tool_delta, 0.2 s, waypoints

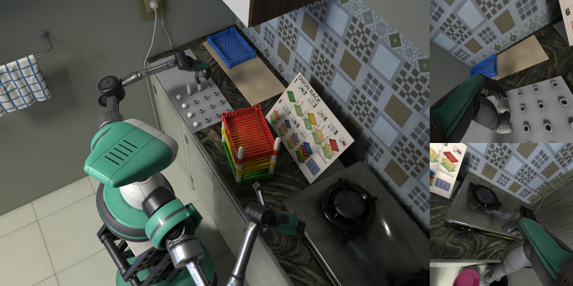R 217 1296 486, 0 100 1, 99 0 11, 96, tips 15 -12 123, 21 106 124, 4 106 125, -13 107 122, -28 104 102. L -78 1417 1286, 0 100 0, -68 0 -73, 32, tips 15 -23 124, 23 -70 125, 6 -70 125, -10 -40 66, -22 -39 60. Base. Camera 2438, -1 84 54, 100 1 0

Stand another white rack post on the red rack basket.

R500500500 L459477521500499493500t500500500i500500500m500500500r500500500l500500500 B500500500
